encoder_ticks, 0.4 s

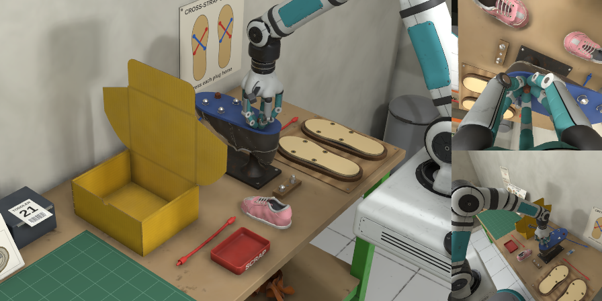R joints 2 25 106 0 49 29, 577 -14 1008, 0 0 -100, 86 -51 0, 10, tips 0 -13 146, 13 -4 147, 7 11 147, -8 10 146, -12 -4 146. Torso joints 722. Base. Camera -311 1224 1906, 52 -65 -55, -77 -64 3
2067,2329,3252,2047,2610,2381,10,0,-13,146,13,-4,147,7,11,147,-8,10,146,-12,-4,146,722,0,0,2048

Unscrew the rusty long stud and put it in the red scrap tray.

2066,2328,3253,2047,2610,1827,0,0,-1,139,-6,1,135,-1,-6,136,4,-4,136,5,3,135,722,0,0,2048
